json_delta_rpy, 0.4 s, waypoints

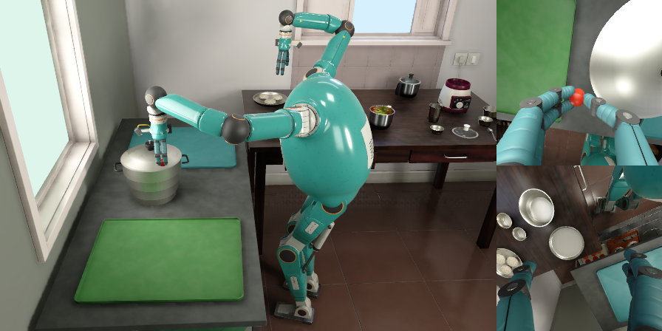R 245 -365 331, 0 0 -100, 0 100 0, 126, tips 0 -75 146, 12 74 147, -12 74 147. L 478 491 231, -3 4 -100, 45 -89 -5, 10, tips 0 13 145, 12 -14 146, -12 -15 147. Base. Camera -225 1762 1046, 25 -83 -51, -95 -30 2

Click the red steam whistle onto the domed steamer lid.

{"right": {"position": {"x": -0.1, "y": 0.0, "z": 0.1}, "rotation": {"roll": 0.1, "pitch": 0.0, "yaw": 0.0}}, "left": {"position": {"x": 59.1, "y": -59.4, "z": 30.8}, "rotation": {"roll": 0.0, "pitch": -0.1, "yaw": 0.0}, "grip": 0.00, "thumb": {"thumb_x": 0.0, "thumb_y": -19.3, "thumb_z": -9.2}, "index": {"index_x": 0.0, "index_y": 15.0, "index_z": -6.4}, "middle": {"middle_x": 0.0, "middle_y": 16.3, "middle_z": -6.9}}, "base": {"forward": 0.0, "left": 0.2, "turn_left": 0.0}}
